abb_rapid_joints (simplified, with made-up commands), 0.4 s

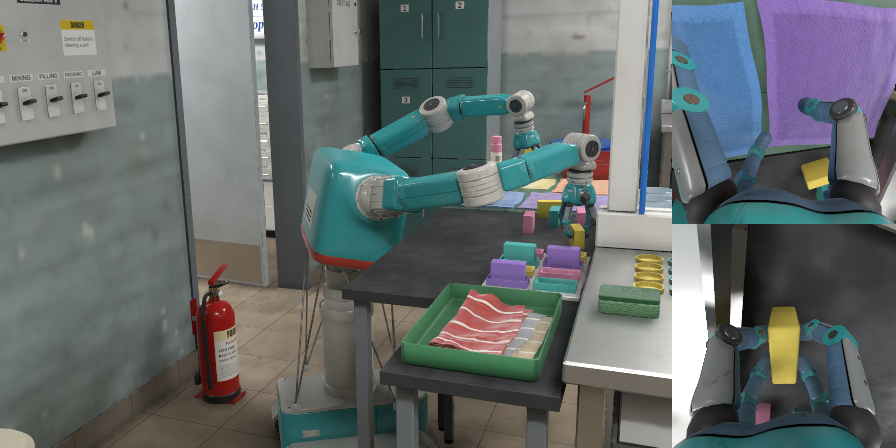R joints 93 86 -65 81 -79 102 81, 520 -476 37, 0 0 -100, -47 88 0, 33, tips 0 -23 122, 23 0 122, 0 24 122, -24 0 122. L joints 132 25 -99 48 -62 89 58, 612 42 111, 20 4 -98, 96 20 21, 43, tips 0 28 123, 97 0 108, 0 -29 123, -96 0 108. Torso joints 187. Base. Camera -312 -2133 509, 13 96 -24, 99 -14 -3
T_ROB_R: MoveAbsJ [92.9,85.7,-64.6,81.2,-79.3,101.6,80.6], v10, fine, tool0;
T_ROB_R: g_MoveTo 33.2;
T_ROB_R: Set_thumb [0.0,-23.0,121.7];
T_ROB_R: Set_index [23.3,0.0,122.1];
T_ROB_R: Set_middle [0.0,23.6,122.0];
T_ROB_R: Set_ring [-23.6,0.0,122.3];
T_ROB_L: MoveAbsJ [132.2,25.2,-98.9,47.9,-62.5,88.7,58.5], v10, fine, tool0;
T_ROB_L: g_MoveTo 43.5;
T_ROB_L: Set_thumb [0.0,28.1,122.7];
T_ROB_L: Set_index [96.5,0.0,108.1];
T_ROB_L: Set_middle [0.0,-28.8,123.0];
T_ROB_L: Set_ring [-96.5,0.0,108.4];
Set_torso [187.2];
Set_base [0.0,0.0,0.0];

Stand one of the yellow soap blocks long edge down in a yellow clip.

T_ROB_R: MoveAbsJ [94.1,85.3,-64.3,80.0,-79.4,103.1,80.3], v20, fine, tool0;
T_ROB_R: g_MoveTo 18.1;
T_ROB_R: Set_thumb [0.0,7.0,102.7];
T_ROB_R: Set_index [-18.2,0.0,89.3];
T_ROB_R: Set_middle [0.0,-15.8,91.3];
T_ROB_R: Set_ring [17.6,0.0,89.5];
T_ROB_L: MoveAbsJ [132.2,25.3,-98.9,47.9,-62.5,88.7,58.5], v10, fine, tool0;
T_ROB_L: g_MoveTo 43.6;
T_ROB_L: Set_thumb [0.0,28.2,122.7];
T_ROB_L: Set_index [96.7,0.0,108.0];
T_ROB_L: Set_middle [0.0,-28.3,122.9];
T_ROB_L: Set_ring [-96.2,0.0,108.6];
